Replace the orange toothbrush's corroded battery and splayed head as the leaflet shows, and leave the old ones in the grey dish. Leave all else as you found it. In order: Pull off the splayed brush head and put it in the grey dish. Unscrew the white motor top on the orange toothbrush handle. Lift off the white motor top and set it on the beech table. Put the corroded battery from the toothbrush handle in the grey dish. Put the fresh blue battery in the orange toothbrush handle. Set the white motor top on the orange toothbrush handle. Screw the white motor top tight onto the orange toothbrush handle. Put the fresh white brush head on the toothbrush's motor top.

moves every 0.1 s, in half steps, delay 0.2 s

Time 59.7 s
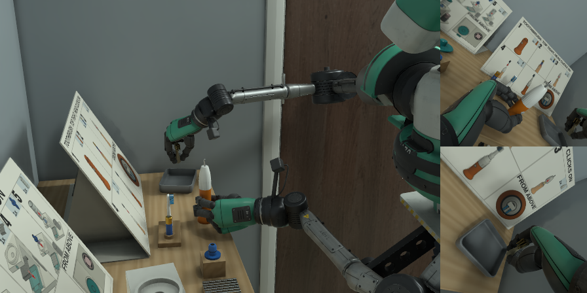C520 R470627571494590543400495498000t515539624i525560627m506549623r490543556l478542551e574580589 L490628508444520580582500558020t515473624i523438626m505438625r490457556l478458551e575626410

Rr500499501l501499501
Ri497491497r500499502l501499502
R501506497
R505522485
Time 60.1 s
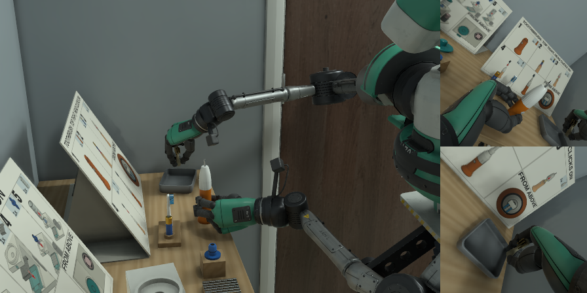C520 R470627571494590543400494498000t515539624i526559627m506549624r490543557l479541552e574580589 L490628508444520580582500558020t515473624i523438626m505438625r490457556l478458551e575626410

R506536480
R505540485
R501534497
R500522500
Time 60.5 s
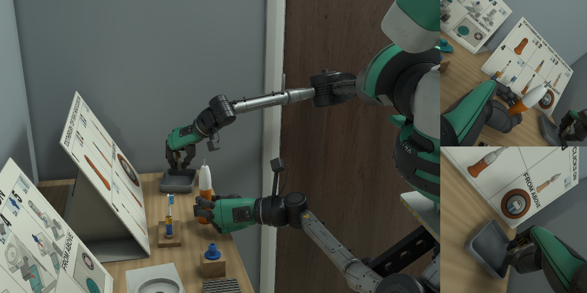C520 R471632568494590543400494498001t515539624i525559627m506549623r490542558l479541553e573582588 L490628508444520580582500558020t515473624i523438626m505438625r490457556l478458551e575626410

R500512500t501502499i498494498m500503501
Rt500501500i500499500m500501500
Rt500499500i500501500
Rt500498500i500501500m500502501
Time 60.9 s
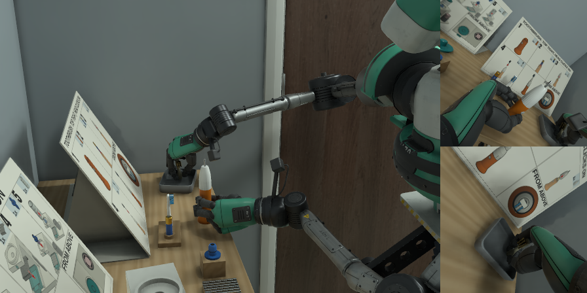C520 R471636568494590543400494498001t515539624i525560627m506549623r490542558l479541553e573583588 L490628508444520580582500558020t515473624i523438626m505438625r490457556l478458551e575626410

Rt500497500i499502500m500504501 Lt502459481
Rt500497500i499502499m500505501
Rt500492500i499505498m501514501r500500502l500500502
Rt500490501i499507498m501520502l500500503
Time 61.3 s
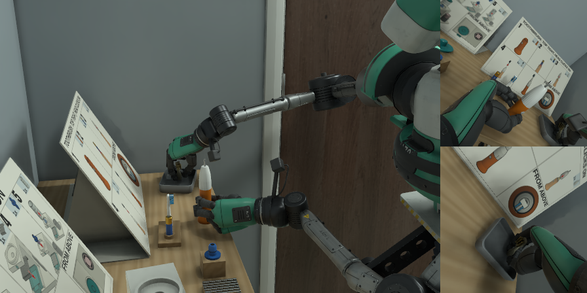C520 R471636568494590543400494498006t515536624i526564627m506550623r490542558l479541553e573583588 L490628508444520580582500558020t515473624i523438626m505438625r490457556l478458551e575626410

Rt500493501i498505498m501520502
Rt500496500i497500498m500516502r500500502l500500503
Ri497495498m500512501
Rt500499500i499494500m500504501r500497504
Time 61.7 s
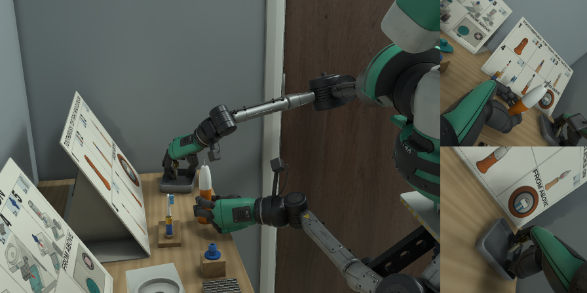C520 R471636568494590543400494498029t515527625i525575626m506567624r490542560l478541556e573583588 L490628508444520580582500558020t515473624i523438626m505438625r490457556l478458551e575626410

Rm500494500r500498504l500500501
Rm500492500l500499501
Rm500494500
Rm500497500r500500501
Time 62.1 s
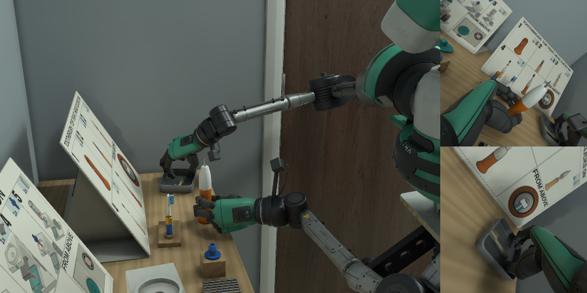C520 R471636568494590543400494498029t515526624i523568625m506572625r490540565l478541558e573583588 L490628508444520580582500558020t515473624i523438626m505438625r490457556l478458551e575626410

Rl501499501
hold
hold
R500456500498510504500t500495500i500505500m500505500
R501410494494524509500t500490500i500510500m500510500
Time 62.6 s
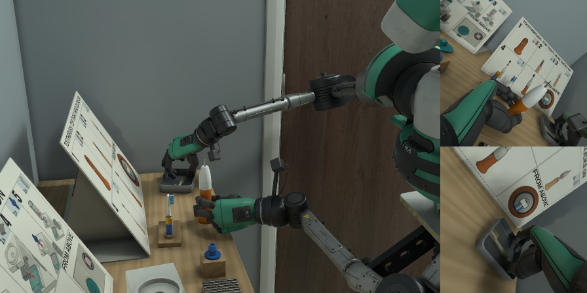C520 R471636568494590543400494498026t515526624i523567625m506567625r490540566l479539559e573583588 L490628508444520580582500558020t515473624i523438626m505438625r490457556l478458551e575626410

R504380481485548517500
R512382464478568524500
R518390440475582528500e438512459
R525408424476582525500e421516441
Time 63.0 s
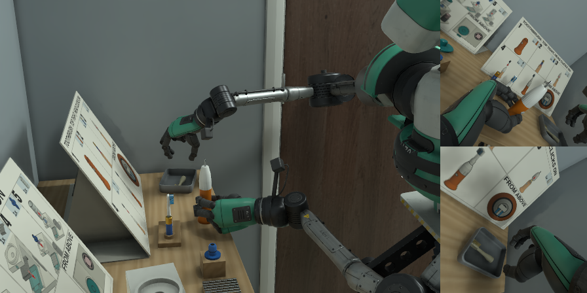C520 R473616564495593536406484529045t515517624i523577625m506577625r490540566l479539559e569582586 L490628508443520580582500558020t515473624i523438626m505438625r490457556l478458551e575626410

R521438434482564516500
R516468454490540507500
R509484466495526503500e464496471 L500504500
R506486465493522504500e468448492
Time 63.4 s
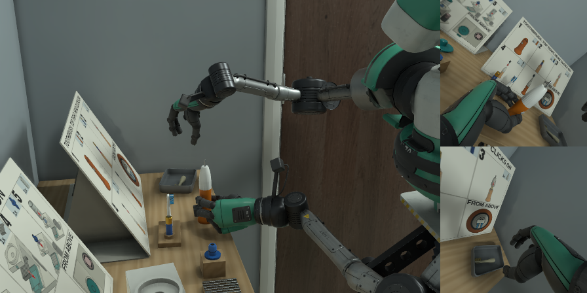C520 R477602551496597525431479569046t515516624i523577625m506577625r490540566l479539559e557585577 L490628508444520580582500558020t515473624i523438626m505438625r490457556l478458551e575626410

R507486467493522504500e474406505
R510486475492524503500e478394503
R512486475492524503500e481408493
R513488465491530504500e477410479
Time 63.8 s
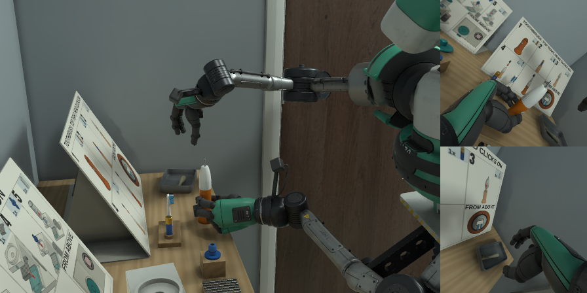C520 R478599544497598522443480580046t515516624i523577625m506577625r490540566l479539559e552570576 L490628508444520580582500558020t515473624i523438626m505438625r490457556l478458551e575626409

R517484449488540503500e471392459
R521482436486548504500e466390441
R525480429486554504500e468404428 Le500502500
R530488411483568504500e466416408
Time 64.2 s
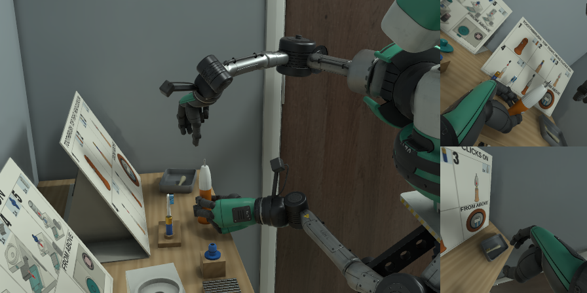C520 R482596534498599515467485593046t515516624i523577625m506577625r490540566l479539559e546549569 L490628508444521580582500558020t515473624i523438626m505438625r490457556l478458551e575626410

R534494394481578503500e466432396 Lt501460481i497524489
R531524404481572500500e471460407
R522554428484554498500e479478428
R513570461492530498500e486494452 Li495522490m500517492
